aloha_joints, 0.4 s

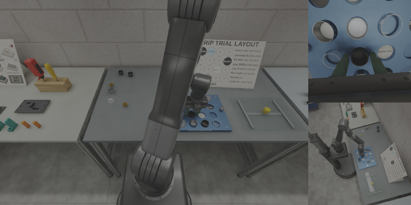R joints 24 37 109 0 34 -23, 383 -212 36, 0 0 -100, 0 -100 0, 48. Torso joints 451. Base. Head 0 49. Camera -91 -1 670, 66 0 -75, 0 -100 0
[0.410, 0.645, 1.900, -0.002, 0.596, -0.408, 0.44, 0.451, 0.000, 0.000, 0.000, -0.001, 0.851]

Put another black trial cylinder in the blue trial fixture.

[0.395, 0.593, 1.885, -0.002, 0.663, -0.393, 0.47, 0.452, 0.000, 0.000, 0.000, -0.003, 0.850]
